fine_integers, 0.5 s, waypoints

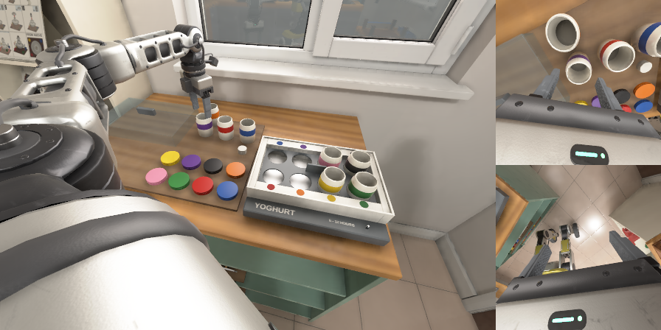R 310 -290 285, 0 0 -100, 0 -100 0, 110. L 406 601 108, 0 0 -100, -5 -100 0, 68. Base. Head 46 45. Camera 97 58 450, 49 50 -71, 72 -70 0
30990,-28963,28484,-31411,3,-23,11000,40576,60053,10758,31385,-712,-24,6821,0,0,0,7974,7912

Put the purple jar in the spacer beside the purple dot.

30999,-28941,28491,-31412,1,-23,11000,40634,59989,6480,31384,-710,-19,6821,-1,1,1,7969,7910
